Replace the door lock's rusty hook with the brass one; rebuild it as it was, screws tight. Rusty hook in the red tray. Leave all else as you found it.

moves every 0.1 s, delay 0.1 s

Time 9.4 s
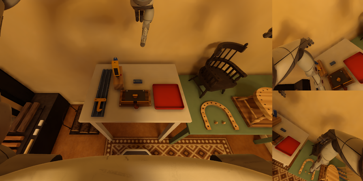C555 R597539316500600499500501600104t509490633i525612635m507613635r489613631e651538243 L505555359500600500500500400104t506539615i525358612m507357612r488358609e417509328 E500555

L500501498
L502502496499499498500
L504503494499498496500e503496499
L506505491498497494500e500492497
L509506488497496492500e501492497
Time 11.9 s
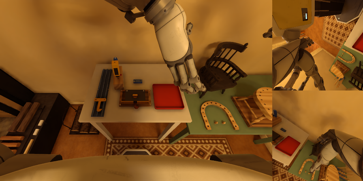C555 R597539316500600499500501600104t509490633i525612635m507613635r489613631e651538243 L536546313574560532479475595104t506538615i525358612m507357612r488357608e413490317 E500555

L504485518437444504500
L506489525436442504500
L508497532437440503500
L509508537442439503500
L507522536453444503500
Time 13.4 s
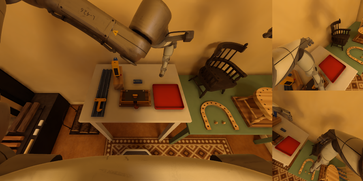C555 R597539316500600499500501600104t509490633i525612635m507613635r489613631e651538243 L529577339523597493473499404104t506538615i525358612m507357612r489357608e423508329 E500555

L477518494499481510500e512510506
L477515493500484510500e510509505
L479511493500486510500e510507504
L481509493501488509500e509505503
L483507494501490507500e508505502
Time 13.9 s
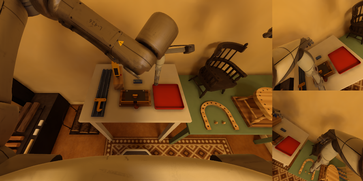C555 R597539316500600499500501600104t509490633i525612635m507613635r489613631e651538243 L517583336509600497502497400104t506538615i525358612m507357612r489357608e428514332 E500555

L485505495502492506500e506504502
L487504495501493506500e506503502
L490503496501495505500e505501501
L493502497501497503500e502499500
L496501498e501498499
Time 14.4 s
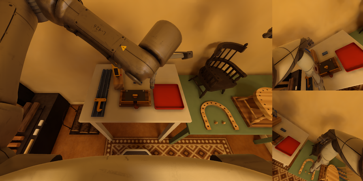C555 R597539316500600499500501600104t509490633i525612635m507613635r489613631e651538243 L511585335501600500514500401104t506538615i525358612m507357612r489357608e430518333 E500555

hold
hold
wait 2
L498502498
hold
hold
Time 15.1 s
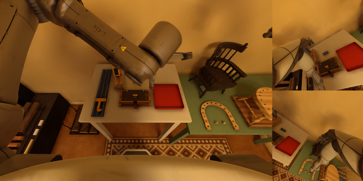C555 R597539316500600499500501600104t509490633i525612635m507613635r489613631e651538243 L511585335500600500514500401104t506538615i525358612m507357612r489357608e430518333 E500555

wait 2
R497501499500501502500
R493502500499502505500
R488503500499502508500
R483504501498504511500
R478505501497505515500
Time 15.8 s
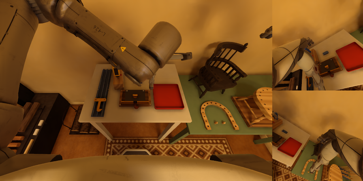C555 R595540316493600498502502600104t509490633i525612635m507613635r489613631e651538243 L511585335500600500514500401104t506538615i525358612m507357612r489357608e430518333 E500555

R474504502496507519500e500499505
R470503502495508523500e500502506
R467502502492510527500e499500506
R465501501489512530500e499501506
R463497502486514532500e500500506
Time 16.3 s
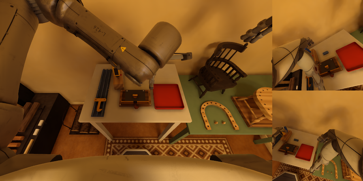C555 R578541318453588492514517598104t509490633i525612635m507613635r489613631e651540245 L511585335500600500514500401104t506538615i525358612m507357612r489357608e430518333 E500555

R462494502483516535500e499501507
R463491503479518537500e499502507
R465489505474520539500e500505507
R468486509469521540500e500504509
R473484512464522542500e499505509
